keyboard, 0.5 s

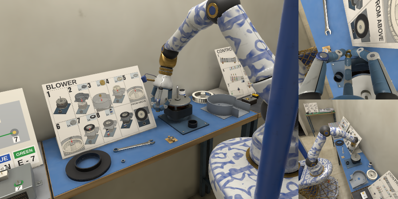R 12 428 907, -25 94 -21, 22 27 94, 14, tips 0 -15 146, 14 8 146, -13 7 146. Base. Camera 1351, -3 39 92, 100 7 0

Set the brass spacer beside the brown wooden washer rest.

> d6 f46 s37 i5 q18 j1 x14 thumb 0 -1 2 index 4 2 3 middle -3 2 3
